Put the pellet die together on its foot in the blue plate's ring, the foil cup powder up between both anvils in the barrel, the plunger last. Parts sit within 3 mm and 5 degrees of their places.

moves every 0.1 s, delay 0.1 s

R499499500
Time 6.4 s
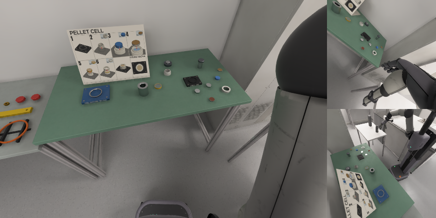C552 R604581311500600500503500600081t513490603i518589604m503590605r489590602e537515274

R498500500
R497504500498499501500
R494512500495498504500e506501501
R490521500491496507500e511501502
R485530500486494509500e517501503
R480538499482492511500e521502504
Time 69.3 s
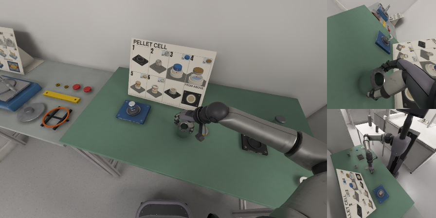C552 R525633330500600500424500565056t513503605i520572606m505571606r492534555e602584271

Ri500496500m500499500
Rt500499500i500495500
Rt500505500i500498500m500497499
Rt501517500i499493499m500491498r500501498
Rt501528497i499488498m500486496r500500497
Rt501528496i499486498m500486496
Rt501529495i499484498m500484496r500500498
Rr500500498
Rr500500498
Rr500500498
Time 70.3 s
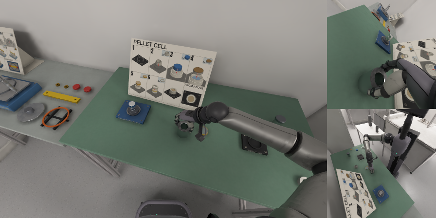C552 R525633330500600500424500565050t513506605i520569605m505569605r492534552e602584271

hold
Rr500501498
hold
R499498500
R498491500500501500500r500501498
R495482502500502500500
R483470508501504500500
R468461515501505500500e482495529
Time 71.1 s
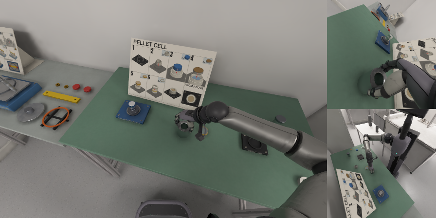C552 R525632330500600499424501565050t513505605i521568605m505569605r491536547e602583271

R452459521501507500500e469496543
R442463527500508500500
R436469529500509500500
R433474531501509500500
R432477530501509500500e439492545
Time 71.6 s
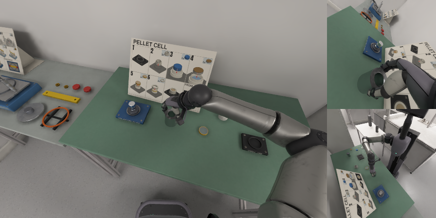C552 R508619339500600499431501572050t512505605i521568606m506569605r491536547e590581287

R432479531501509500500e434491540
R431480531501509500500e430493534
R431480531501509500500
R433484530501509500500
R438488528501508500500
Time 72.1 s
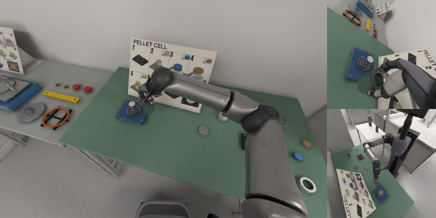C552 R482612352500600499440501580050t512505605i521568606m506569605r491536547e564578303

R452497521501506500500
R467504514t503529495r500501500
R483507507501502501500e479506501
R493505503
hold
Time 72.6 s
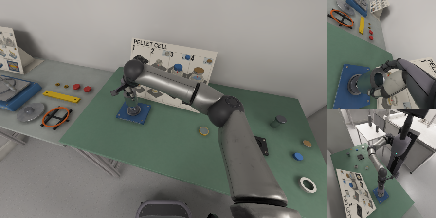C552 R464612360501600499446501584050t513505605i521568606m506568605r491536547e544575306

R499499499
hold
hold
hold
hold
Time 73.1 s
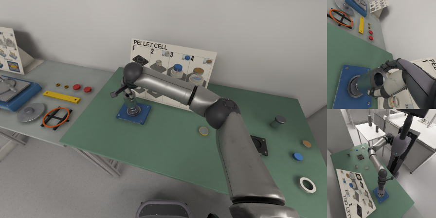C552 R463614361500600500447500585050t514505605i521568606m506568605r491537547e543577306

hold
hold
R502496497
hold
Rt500529495
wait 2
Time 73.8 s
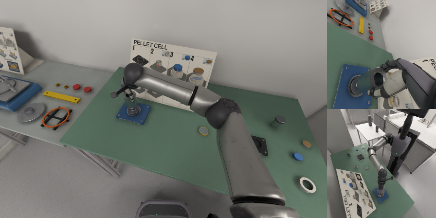C552 R464614361500600500447500585050t514505605i521568606m506568605r491537547e544577306

R500498499
R500501499
R500503499
R500505498
R500507498
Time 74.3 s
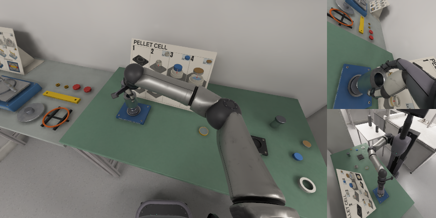C552 R464615361500600500447500585050t513505605i521568606m506568605r491537547e544578306

R500509498
R500510498
R500510499
R500510499
R500510499
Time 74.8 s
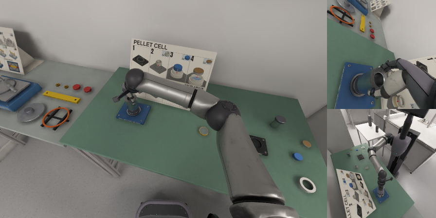C552 R464619361500600500447500585050t513505605i521568606m506568605r491537547e544580306

R500509498500500499500
R500507498
R500504498t502529496m499485497
R500501498
hold
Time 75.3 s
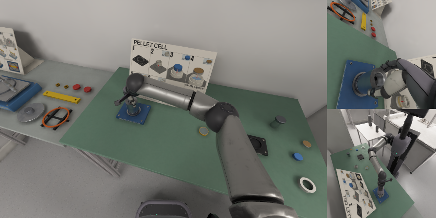C552 R464624361500600500447500585050t513505605i521568606m506569605r491537547e544581306

R500498498
hold
hold
R500499498t501515499i499493499m500492498
Rt499500500i500499500m500499500
